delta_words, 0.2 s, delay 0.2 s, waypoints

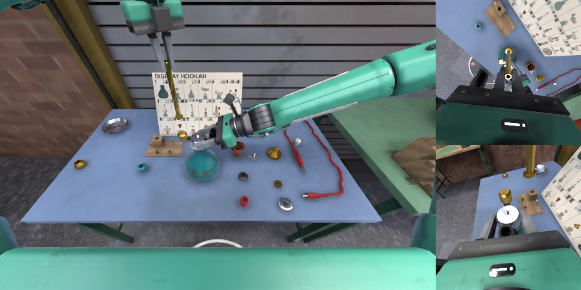R -59 354 345, -90 44 5, 6 1 100, 53. L -133 144 407, 0 100 -1, 78 0 62, 14. Base. Head 0 48. Camera 542, 0 75 67, 100 0 0

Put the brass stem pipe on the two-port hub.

R down 2 tipaway 0 close 10 L right 40 up 20 near 40 ccw 27 close 14 B500500500
